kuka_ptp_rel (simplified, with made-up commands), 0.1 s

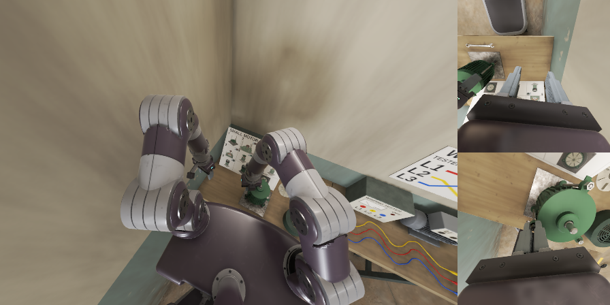R joints -40 45 26 97 0 11 -164, 336 46 191, 0 0 -100, 41 -91 0, 10. L joints 18 -10 63 110 0 18 -34, 284 264 298, 0 0 -100, 28 96 0, 50. Torso joints 941. Base. Camera 8 29 986, 52 21 -83, 38 -92 0

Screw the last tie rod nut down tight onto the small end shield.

R: GRIP(8.5)
